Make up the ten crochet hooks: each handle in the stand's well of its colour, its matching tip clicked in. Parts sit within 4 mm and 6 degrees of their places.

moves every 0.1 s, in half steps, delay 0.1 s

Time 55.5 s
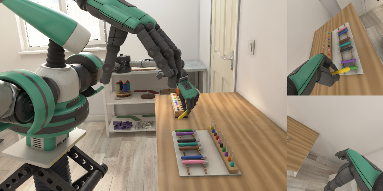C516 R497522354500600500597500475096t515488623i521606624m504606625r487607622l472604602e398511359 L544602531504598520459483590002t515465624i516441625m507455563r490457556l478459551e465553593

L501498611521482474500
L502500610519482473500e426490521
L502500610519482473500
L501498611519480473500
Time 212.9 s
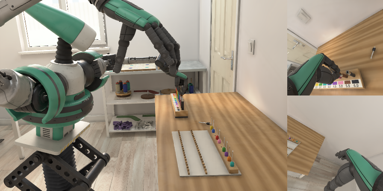C516 R499522378500600500597499478096t515488623i521606624m504606625r487607622l472604602e400511382 L546597593504600502405504468000t516461624i524449626m506445627r490459562l478460556e445554622

hold
hold
hold
hold
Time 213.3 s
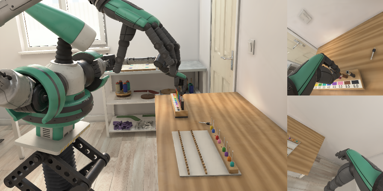C516 R500522378500600500597499478096t515488623i521606624m504606625r487607622l472604602e400511382 L546597593505600501405505468000t516461624i524449626m506445627r490459562l478460556e444555622

Lt499492498i499503499m500509496
hold
Lt499490497i499504498m500509495r500500499l501500499
hold
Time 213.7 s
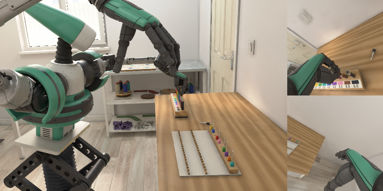C516 R499522378500600500597499478096t515488623i521606624m504606625r487607622l472604602e400511382 L546597593505600501405505468000t516461625i524449626m506445627r490459562l478460556e444555622

Lt499488496m499510494r500500498
L498508499l500499499
L496508499
L496508499
